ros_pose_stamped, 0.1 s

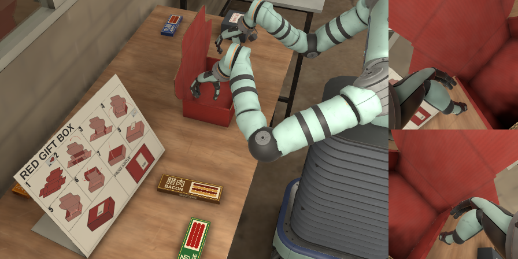R 549 -114 125, 0 0 -100, 100 0 0, 44, tips 13 11 104, 18 68 105, 4 67 105. L 549 138 125, -2 1 -100, -100 2 2, 44, tips 12 -11 105, 18 -68 106, 3 -68 105. Base. Camera 249 1127 1033, 23 -66 -72, -94 -33 0
right_pose: {position: {x: 0.5493, y: -0.1137, z: 0.1248}, orientation: {x: -0.708, y: -0.706, z: 0.001, w: 0.001}}
right_gripper: {position: 0.0442}
right_thumb: {thumb_x: 0.0128, thumb_y: 0.0107, thumb_z: 0.1045}
right_index: {index_x: 0.0176, index_y: 0.0676, index_z: 0.1054}
right_middle: {middle_x: 0.0037, middle_y: 0.0674, middle_z: 0.1050}
left_pose: {position: {x: 0.5492, y: 0.1380, z: 0.1255}, orientation: {x: 0.701, y: -0.713, z: -0.013, w: 0.003}}
left_gripper: {position: 0.0440}
left_thumb: {thumb_x: 0.0124, thumb_y: -0.0110, thumb_z: 0.1046}
left_index: {index_x: 0.0175, index_y: -0.0677, index_z: 0.1056}
left_middle: {middle_x: 0.0031, middle_y: -0.0676, middle_z: 0.1053}
base: {forward: 0.0000, left: 0.0000, turn_left: 0.000}

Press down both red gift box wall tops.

right_pose: {position: {x: 0.5484, y: -0.1137, z: 0.1255}, orientation: {x: -0.708, y: -0.706, z: 0.001, w: 0.001}}
right_gripper: {position: 0.0446}
right_thumb: {thumb_x: 0.0130, thumb_y: 0.0104, thumb_z: 0.1044}
right_index: {index_x: 0.0175, index_y: 0.0672, index_z: 0.1054}
left_pose: {position: {x: 0.5492, y: 0.1379, z: 0.1254}, orientation: {x: 0.701, y: -0.713, z: -0.013, w: 0.004}}
left_thumb: {thumb_x: 0.0125, thumb_y: -0.0112, thumb_z: 0.1045}
left_index: {index_x: 0.0174, index_y: -0.0673, index_z: 0.1056}
left_middle: {middle_x: 0.0031, middle_y: -0.0679, middle_z: 0.1056}
